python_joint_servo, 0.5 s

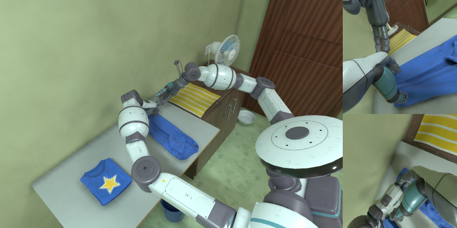R joints 116 61 -65 101 -89 66 -43, 849 -236 206, 39 87 -29, 29 -42 -86, 98, tips 21 -2 154, 30 117 155, 6 117 155. L joints 123 4 -79 50 108 -71 -55, 891 -185 58, 5 1 -100, 10 99 1, 72, tips 21 -12 153, 30 -104 155, 6 -104 155. Torso joints 287. Camera 267 518 970, 40 -61 -69, -84 -54 0
right.servo_j([2.025, 1.058, -1.136, 1.759, -1.553, 1.149, -0.757])
right.gripper.move(0.098)
right.move_thumb(0.021, -0.002, 0.154)
right.move_index(0.030, 0.117, 0.155)
right.move_middle(0.006, 0.117, 0.155)
left.servo_j([2.139, 0.077, -1.385, 0.881, 1.881, -1.243, -0.954])
left.gripper.move(0.072)
left.move_thumb(0.021, -0.012, 0.153)
left.move_index(0.030, -0.104, 0.155)
left.move_middle(0.006, -0.104, 0.155)
torso.move(0.287)

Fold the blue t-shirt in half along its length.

right.servo_j([2.043, 1.033, -1.152, 1.721, -1.644, 1.166, -1.272])
right.move_middle(0.006, 0.118, 0.155)
left.move_middle(0.006, -0.105, 0.155)
